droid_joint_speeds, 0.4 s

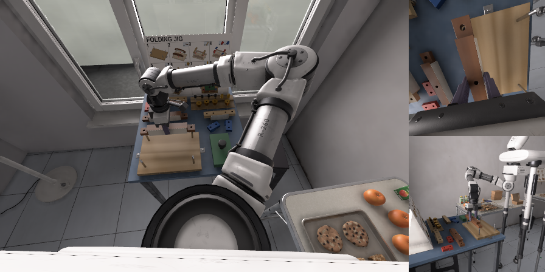R joints 35 108 -100 117 -78 73 -18, 644 165 101, 0 0 -100, -99 -11 0, 32. Torso joints 618. Base. Head 1 55. Camera 242 2 619, 58 1 -82, 2 -100 0

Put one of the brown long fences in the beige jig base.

[-0.01, -0.03, -0.04, 0.00, -0.05, -0.03, 0.01, 0.83, 0.000, 0.000, 0.000, 0.000, 0.00, 0.00]
